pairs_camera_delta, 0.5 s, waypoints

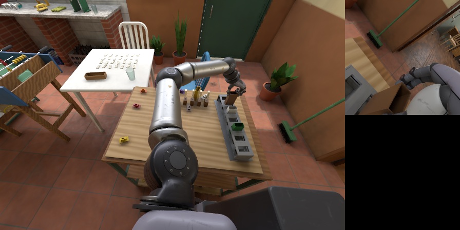R 337 -117 707, 0 61 79, 100 1 -1, 41, tips 12 11 105, 20 65 106, 5 65 105, -9 36 46. Base. Head -85 52. Camera 1420, 0 -61 -79

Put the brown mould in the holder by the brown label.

position x=+0 y=+22 z=+29 grip=-15 thumb thumb_x=+1 thumb_y=+14 thumb_z=-2 index index_x=-1 index_y=-8 index_z=-1 middle middle_x=+0 middle_y=-8 middle_z=-2 ring ring_x=+0 ring_y=+0 ring_z=+0
